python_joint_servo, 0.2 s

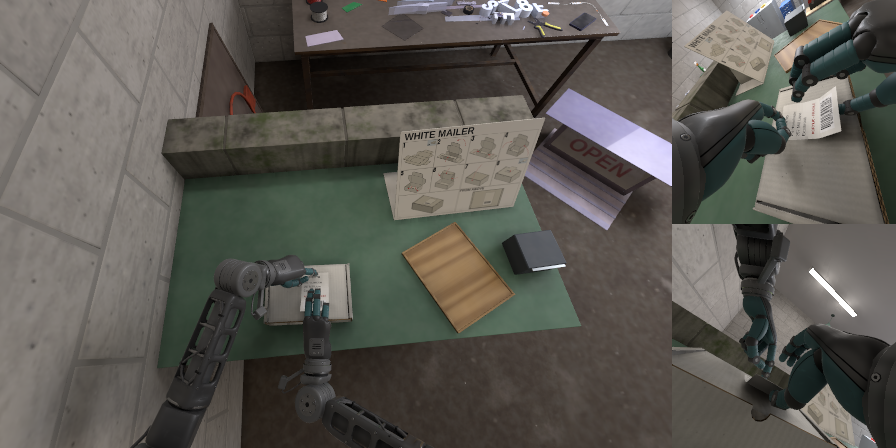R joints -15 1 -57 75 63 72 -64, 342 39 977, 85 -10 -53, 52 -6 85, 49, tips 15 15 123, 23 79 125, 6 79 125, -10 40 66. L joints -4 13 -19 102 34 -69 -45, 407 97 949, -3 5 -100, -46 89 6, 0, tips 33 -78 95, 29 -110 121, 5 -40 64, -10 -38 59. Torso joints 600. Base. Head -5 66. Camera 219 -5 1741, 41 -4 -91, -9 -100 0
right.servo_j([-0.255, 0.012, -0.988, 1.315, 1.099, 1.250, -1.110])
right.gripper.move(0.049)
right.move_thumb(0.015, 0.015, 0.123)
right.move_index(0.023, 0.079, 0.125)
right.move_middle(0.006, 0.079, 0.125)
right.move_ring(-0.010, 0.040, 0.066)
left.servo_j([-0.067, 0.226, -0.340, 1.786, 0.594, -1.209, -0.782])
left.gripper.move(0.000)
left.move_thumb(0.033, -0.078, 0.095)
left.move_index(0.029, -0.110, 0.121)
left.move_middle(0.005, -0.040, 0.064)
left.move_ring(-0.010, -0.038, 0.059)
torso.move(0.600)
base.move(0.000, 0.000, 0.000)
head.move(-0.088, 1.151)

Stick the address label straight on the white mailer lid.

right.servo_j([-0.263, 0.016, -0.988, 1.335, 1.099, 1.245, -1.123])
right.gripper.move(0.048)
right.move_thumb(0.015, 0.016, 0.123)
right.move_ring(-0.010, 0.041, 0.066)
left.servo_j([-0.063, 0.223, -0.349, 1.777, 0.565, -1.218, -0.767])
left.move_thumb(0.033, -0.078, 0.094)
left.move_index(0.027, -0.105, 0.123)
base.move(0.000, 0.000, -0.001)
